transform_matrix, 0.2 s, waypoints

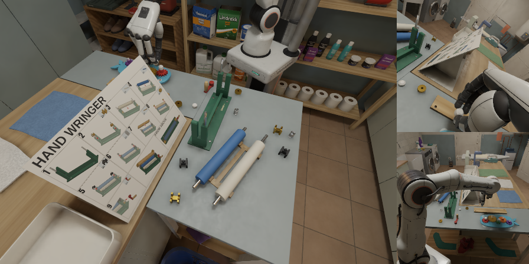R 640 -125 156, 0 1 -100, 93 37 1, 11, tips 21 48 176, 34 81 178, 8 81 178, -14 61 80, -31 60 72. Base. Camera 984 503 593, -40 -43 -81, -73 68 0
matrix: -0.373 0.928 0.002 0.640 0.928 0.373 0.014 -0.125 0.012 0.007 -1.000 0.156; gripper: 0.011; thumb: 0.021 0.048 0.176; index: 0.034 0.081 0.178; middle: 0.008 0.081 0.178; ring: -0.014 0.061 0.080; little: -0.031 0.060 0.072
base: 0.000 0.000 0.000

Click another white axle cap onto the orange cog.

matrix: -0.360 0.933 0.003 0.652 0.933 0.360 0.012 -0.225 0.010 0.007 -1.000 0.140; gripper: 0.000; thumb: 0.023 0.068 0.170; index: 0.032 0.072 0.175; middle: 0.009 0.073 0.174; ring: -0.015 0.061 0.080; little: -0.030 0.059 0.073
